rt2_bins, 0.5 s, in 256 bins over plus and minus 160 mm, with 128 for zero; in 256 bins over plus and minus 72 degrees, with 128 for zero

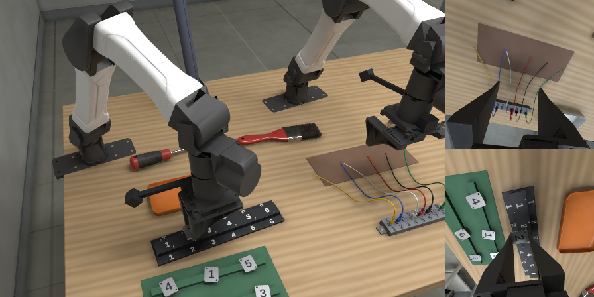R 408 -174 53, 4 4 -100, -100 4 -4, 30. L 399 294 109, 0 -2 -100, 7 100 -2, 75. Camera 830 -308 657, -67 32 -67, 43 90 0

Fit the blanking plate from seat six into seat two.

0 122 125 118 127 131 127 162 128 128 128 128 128 128 0
